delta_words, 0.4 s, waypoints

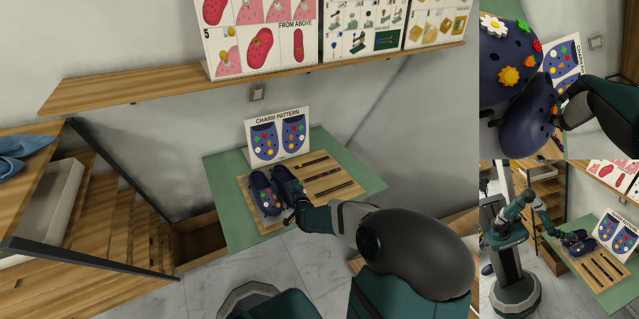R 268 687 378, 40 80 44, -30 -34 89, 11, tips 15 28 124, 15 65 125, 6 43 71. Base. Head 70 50. Camera 1618, 0 77 64, 100 0 0

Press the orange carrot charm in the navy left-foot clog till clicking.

R down 1 tipright 1 open 1t500499500i500501500m500500500 B500500500
